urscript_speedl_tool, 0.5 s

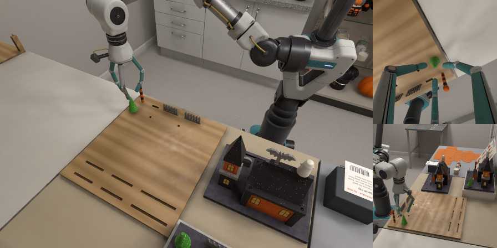R -211 537 657, 0 100 0, -5 0 100, 44, tips 0 -28 199, 25 14 199, -25 14 199. Base. Camera 651, 1 74 68, 100 -1 0

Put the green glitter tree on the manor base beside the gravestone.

speedl(in_tool([-0.001, -0.002, 0.060, 0.02, 0.01, 0.02]), a=5)
rq_move(191)
set_thumb([0.000, 0.000, 0.000])
set_index([0.000, 0.000, 0.000])
set_middle([0.000, 0.000, 0.000])
set_base([0.000, 0.000, 0.000])
